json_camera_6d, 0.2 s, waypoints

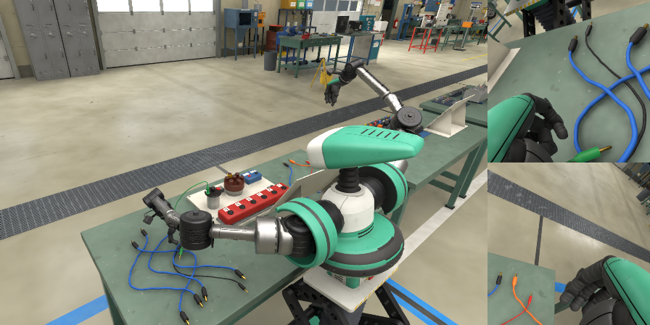R 428 -298 1519, -5 87 49, -28 -48 83, 27, tips 15 26 124, 21 68 126, 4 68 125, -12 69 122, -28 71 109. L -243 325 1210, -4 91 42, -99 -9 10, 15, tips 18 -26 107, 17 -68 108, 6 -43 74, -10 -40 66, -22 -39 59. Base. Camera 917, 4 -88 -48
{"right": {"position": [0.428, -0.298, 1.519], "rotation": [-0.960, 0.097, -0.264, -0.277, -0.480, 0.832], "gripper": 0.027, "thumb": [0.015, 0.026, 0.124], "index": [0.021, 0.068, 0.126], "middle": [0.004, 0.068, 0.125], "ring": [-0.012, 0.069, 0.122], "little": [-0.028, 0.071, 0.109]}, "left": {"position": [-0.243, 0.325, 1.210], "rotation": [-0.130, 0.414, -0.901, -0.991, -0.086, 0.103], "gripper": 0.015, "thumb": [0.018, -0.026, 0.107], "index": [0.017, -0.068, 0.108], "middle": [0.006, -0.043, 0.074], "ring": [-0.010, -0.040, 0.066], "little": [-0.022, -0.039, 0.059]}, "base": [0.000, 0.000, 0.000]}

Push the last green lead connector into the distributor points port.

{"right": {"position": [0.428, -0.298, 1.519], "rotation": [-0.960, 0.097, -0.264, -0.277, -0.480, 0.832], "gripper": 0.028, "thumb": [0.015, 0.026, 0.124], "index": [0.021, 0.068, 0.126], "middle": [0.004, 0.068, 0.125], "ring": [-0.012, 0.070, 0.122], "little": [-0.027, 0.071, 0.109]}, "left": {"position": [-0.245, 0.330, 1.212], "rotation": [-0.129, 0.407, -0.904, -0.991, -0.091, 0.100], "gripper": 0.015, "thumb": [0.018, -0.025, 0.107], "index": [0.017, -0.068, 0.108], "middle": [0.006, -0.043, 0.074], "ring": [-0.010, -0.040, 0.066], "little": [-0.021, -0.039, 0.060]}, "base": [0.000, 0.000, 0.000]}
